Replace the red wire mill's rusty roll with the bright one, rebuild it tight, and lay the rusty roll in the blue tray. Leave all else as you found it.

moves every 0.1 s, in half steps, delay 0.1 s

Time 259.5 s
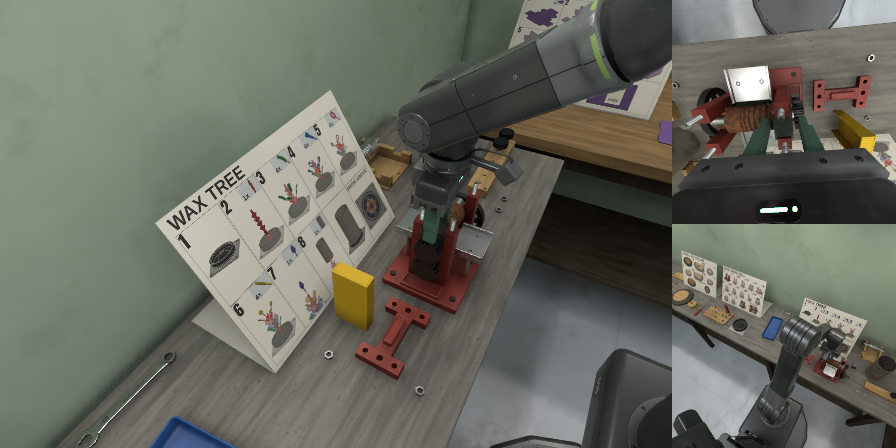C544 R536619367500600500447500415040e573495313

hold
hold
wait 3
R502480498
R502460498
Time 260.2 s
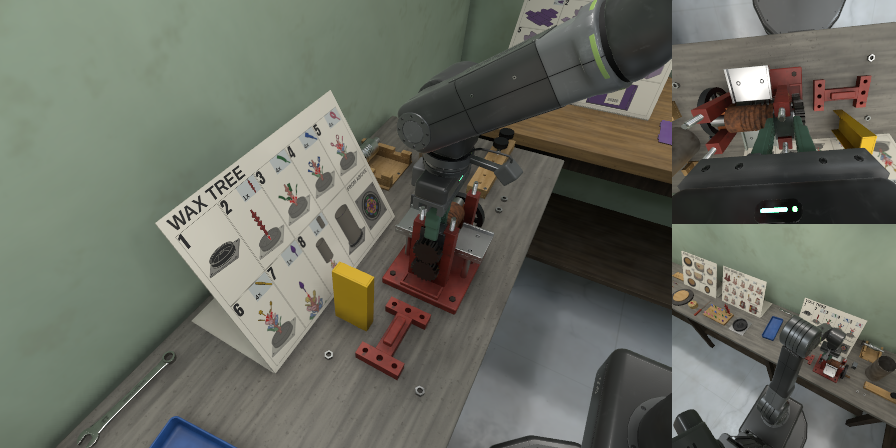C544 R536618367500600500447500415026e573495313

R502444498
R500436498
R500432496
R502436496
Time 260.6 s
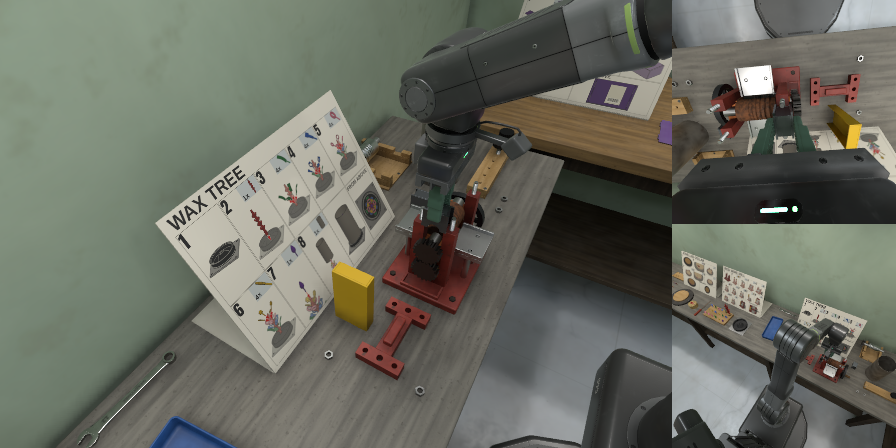C544 R536605367500600500447500415026e580491307

R499450490
R497468478
R494496458
R493524440
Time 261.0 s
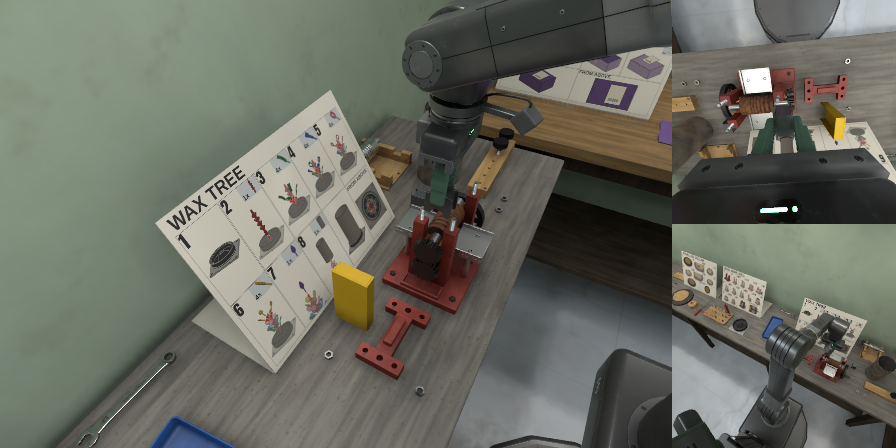C544 R535599363500600500446500416026e584490302

R492552428
R490570424
R490580424
R490582426
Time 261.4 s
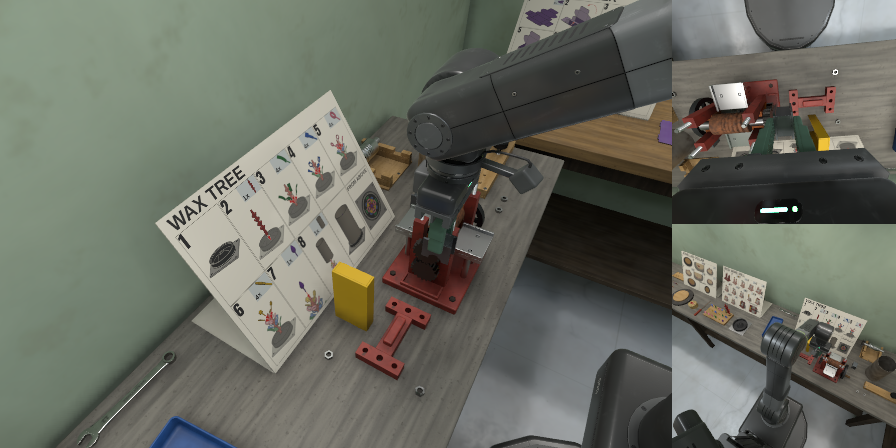C544 R533613347500600500447500415026e580490300

R490584432
R493588436
R493588444
R494582454
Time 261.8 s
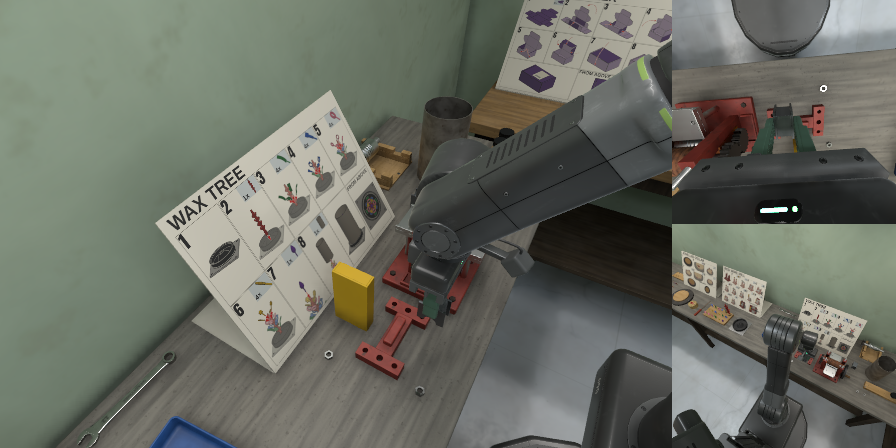C544 R531632333500600500447500416026e566495301

R496566470
R501550486
R502534496
R502524498
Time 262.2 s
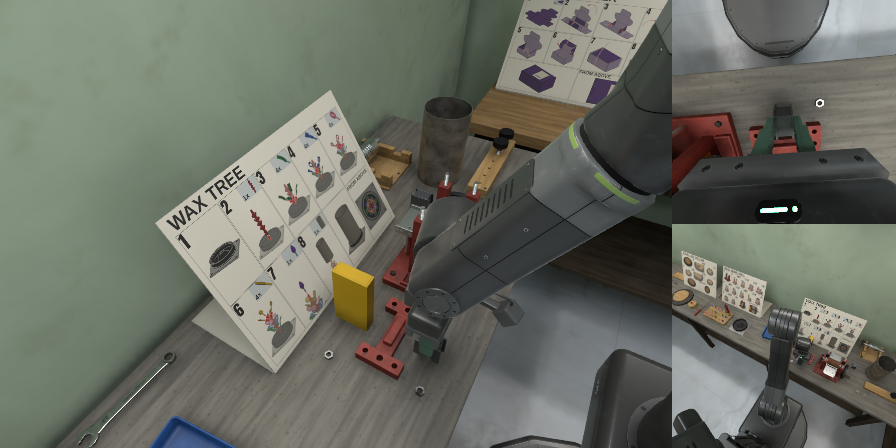C544 R530645329500600500446500416026e554500303

R502512498
hold
R502498500
hold
R502500500500500500514
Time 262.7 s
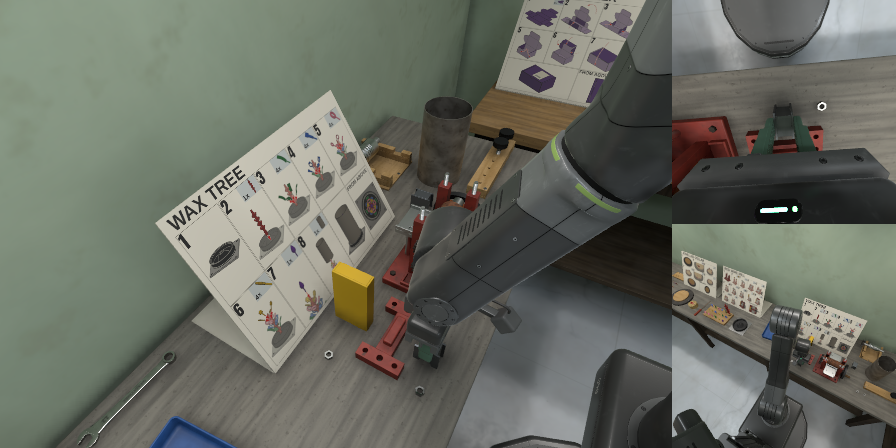C544 R530646329500600500447500416026e553501304

hold
hold
hold
hold
hold
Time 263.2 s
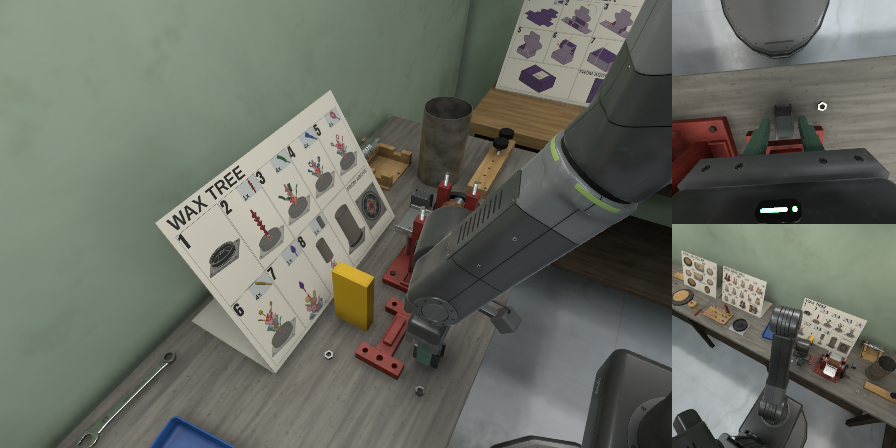C544 R530646329500600500447500416040e553502304

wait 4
R500500502
hold
hold
hold
R502482500502500500520
R502462500502498500500
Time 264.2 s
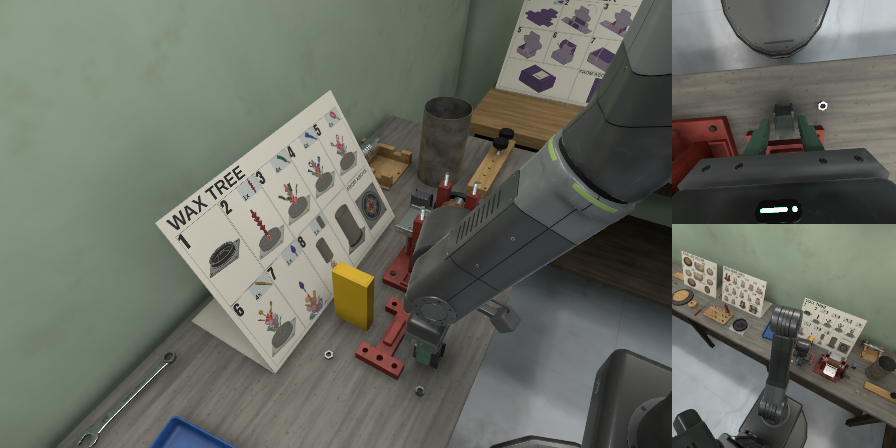C544 R530647330500600500447500416040e552502304

R504440504500494500500
R505426512500488500500
R505426520500482500500
R507432526500476500500
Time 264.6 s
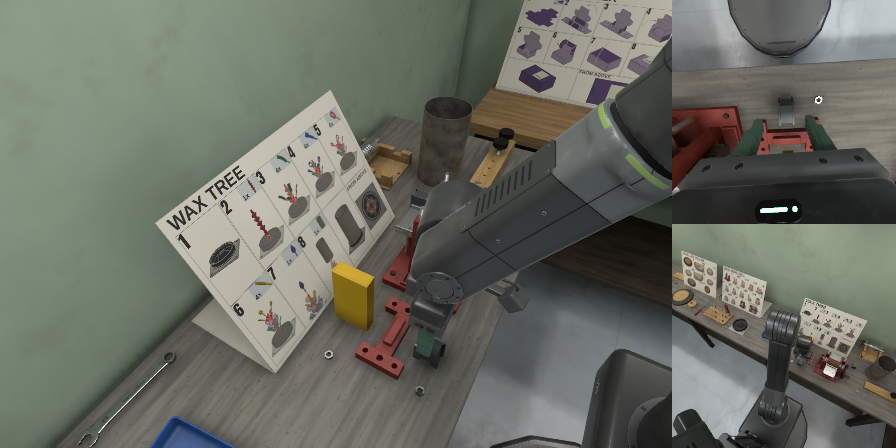C544 R531635331500600500450500413060e564495301

R510430540500462500500
R513422555500448500500
R518424567500434500500
R520432577500426500500
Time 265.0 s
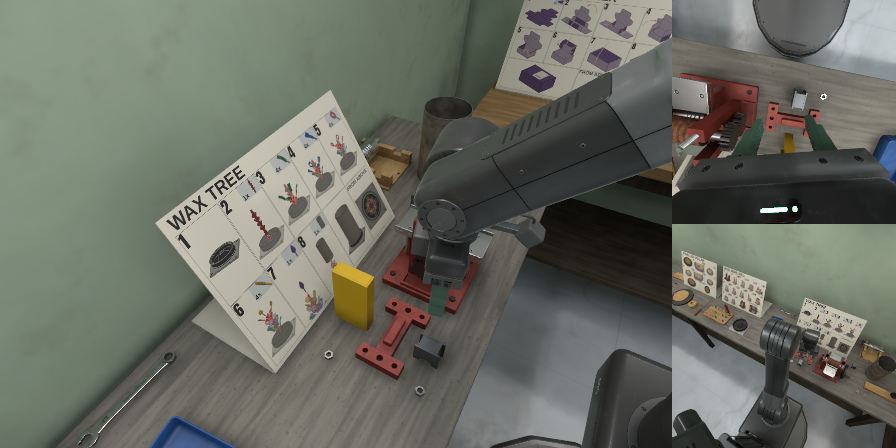C544 R533617341500600500482500402060e580490299

R522444585500418500500
R523456591502412500500
R523476591502410498500
R523496587502414498500
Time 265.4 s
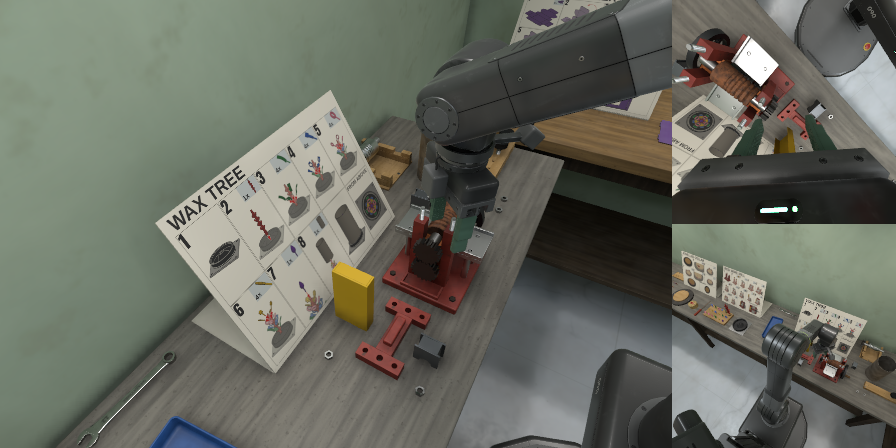C544 R538606360499600500542500409060e582490304

R518518573502428500500
R513536555502444500500
R510560536502462500500
R505576522500476500500
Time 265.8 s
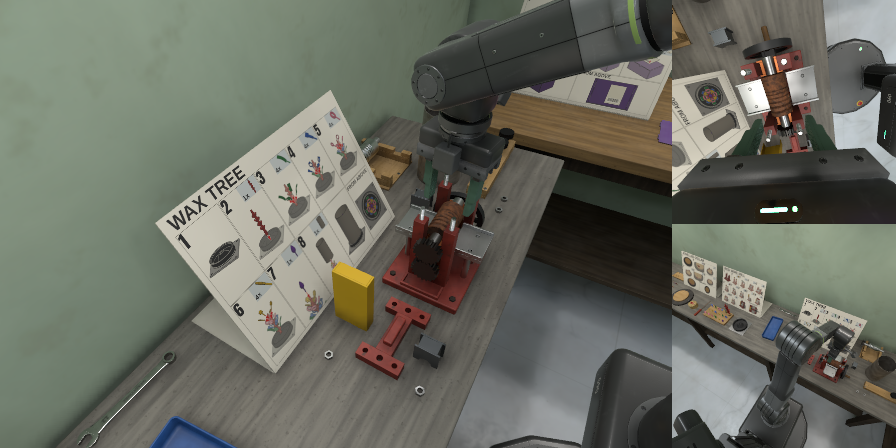C544 R541611374500600500580500440060e577494314

R505574510500488500500
R502560502
R502544498
R500532498502500500470
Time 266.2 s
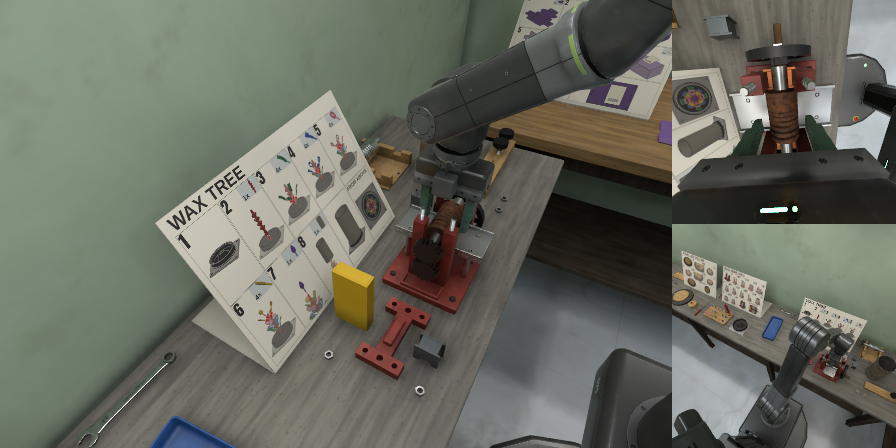C544 R542626376500600499585500447060e570499322

R500518498
hold
hold
hold
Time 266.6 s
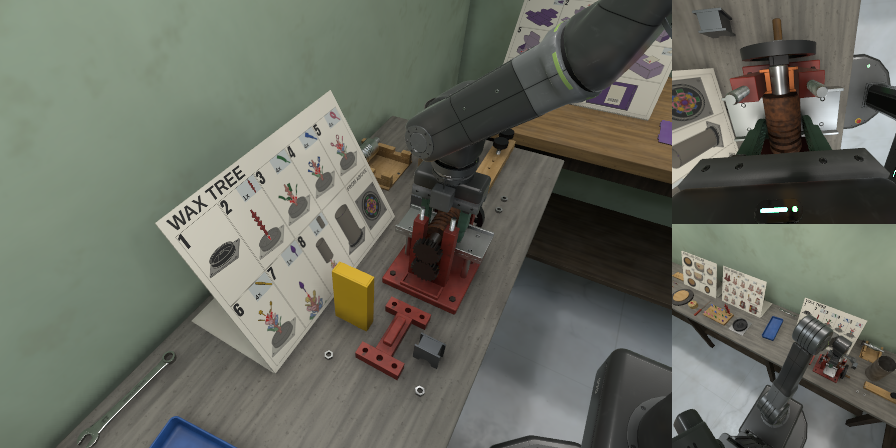C544 R542630376500600500585500447043e569500323

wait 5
R502496496
hold
hold
R502476498
R502456498
R500432498
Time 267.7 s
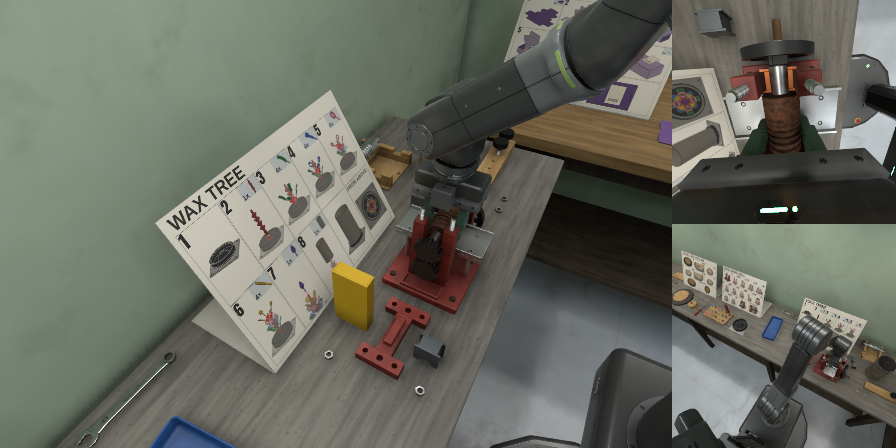C544 R542626376500600500585500447043e571498321

R500414498
R500408500
R500414498
R494430492500502500500
